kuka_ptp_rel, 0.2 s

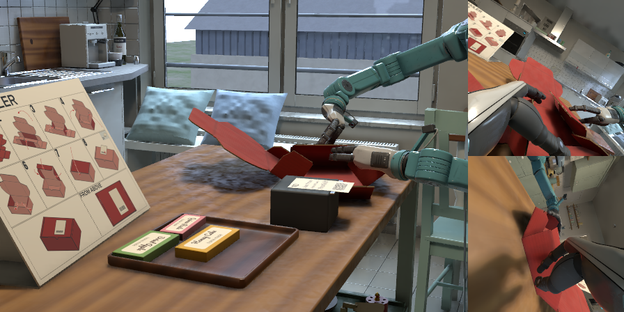R joints 63 52 -73 101 105 -26 -84, 530 -118 890, 55 29 -78, -13 96 26, 39, tips 15 32 124, 22 52 126, -8 120 121. L joints 7 12 -1 106 82 -50 11, 478 94 918, 3 -97 -22, -99 0 -13, 96, tips 15 12 123, 21 -106 124, 4 -106 125. Torso joints 286. Base. Camera 873 1628 1253, -6 -98 -21, -100 7 0

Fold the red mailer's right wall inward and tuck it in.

R: PTP_REL {A1 -1.18, A2 -0.47, A3 0.26, A4 -0.84, A5 0.38, A6 0.61, A7 -1.62}
R: GRIP(24.1)
L: PTP_REL {A1 0.06, A2 0.01, A3 0.03, A4 -0.12, A5 0.08, A6 -0.03, A7 -0.06}
